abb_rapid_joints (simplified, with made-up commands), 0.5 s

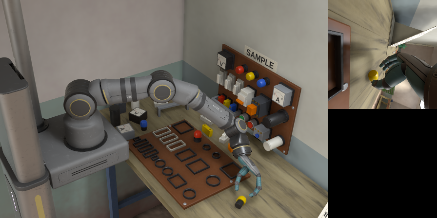R joints 27 76 -5 55 -63 60 62, 445 -399 39, -64 -29 -71, 40 -91 1, 40, tips 12 13 104, 18 66 105, 3 66 105. Torso joints 582. Base. Camera -361 -1138 1081, 45 70 -56, 84 -54 0
MoveAbsJ [26.6,75.5,-4.7,55.0,-62.7,59.9,62.2], v10, fine, tool0;
g_MoveTo 40.5;
Set_thumb [12.3,12.9,104.1];
Set_index [18.0,65.9,105.2];
Set_middle [3.2,66.1,105.3];
Set_torso [582.0];
Set_base [0.0,0.0,0.0];

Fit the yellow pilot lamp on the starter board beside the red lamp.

MoveAbsJ [27.4,76.3,-6.3,58.0,-63.9,56.5,65.2], v60, fine, tool0;
g_MoveTo 25.3;
Set_thumb [12.4,20.0,104.1];
Set_index [18.0,56.4,105.2];
Set_middle [3.3,56.5,105.3];
Set_base [-0.2,0.1,0.0];
